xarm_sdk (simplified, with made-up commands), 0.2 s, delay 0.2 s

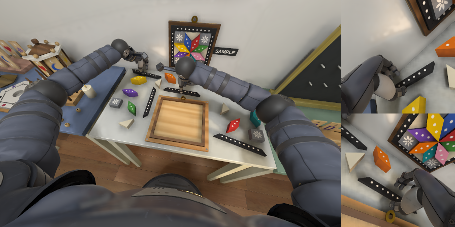R 601 17 40, 0 0 -100, 100 -10 0, 37, tips 15 21 125, 24 73 125, 6 73 125, -10 40 66, -21 39 60. L 720 255 43, 10 -2 -99, -97 21 -10, 18, tips 15 -23 124, 15 -70 125, 6 -43 74, -10 -40 66, -21 -39 60. Base. Camera 121 10 491, 56 8 -83, 14 -99 0
right.set_servo_cartesian([600.9, 16.9, 39.5, 179.9, 0.0, 84.5])
right.set_gripper_position(329)
right.move_thumb(15.1, 20.9, 124.5)
right.move_index(23.8, 73.2, 125.5)
right.move_middle(6.1, 73.0, 124.9)
right.move_ring(-10.1, 39.8, 66.3)
right.move_little(-21.2, 39.0, 60.0)
left.set_servo_cartesian([720.1, 254.7, 42.6, -174.0, 0.1, -102.4])
left.set_gripper_position(162)
left.move_thumb(15.3, -23.4, 124.4)
left.move_index(15.5, -70.0, 124.9)
left.move_middle(6.1, -43.4, 74.1)
left.move_ring(-10.1, -40.5, 66.2)
left.move_little(-21.2, -39.0, 59.7)
base.move(0.0, 0.0, 0.0)

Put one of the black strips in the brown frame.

right.set_servo_cartesian([601.3, 17.0, 25.5, 179.9, 0.0, 84.5])
right.set_gripper_position(233)
right.move_thumb(15.1, 26.9, 124.5)
right.move_index(23.8, 67.1, 125.5)
right.move_middle(6.1, 68.9, 124.9)
right.move_ring(-10.7, 40.2, 66.7)
right.move_little(-20.9, 39.1, 60.0)
left.set_servo_cartesian([720.8, 255.0, 26.6, -174.0, 0.1, -102.4])
left.set_gripper_position(103)
left.move_thumb(15.3, -28.4, 124.4)
left.move_index(15.5, -67.0, 124.9)
left.move_middle(6.0, -43.5, 74.4)
left.move_ring(-10.2, -40.6, 66.2)
left.move_little(-21.2, -39.1, 59.5)
